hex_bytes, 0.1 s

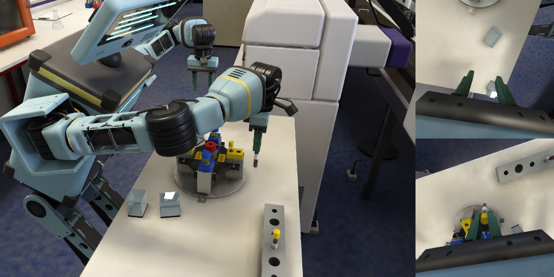R 151 534 849, 0 100 -1, -23 -1 -97, 15. L -13 530 1262, 0 100 -1, -98 0 19, 48. Base. Camera 727, 1 52 86, 100 -1 0

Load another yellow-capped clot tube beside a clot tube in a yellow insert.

74E7227BD800800800E98800800800800800800909800800800
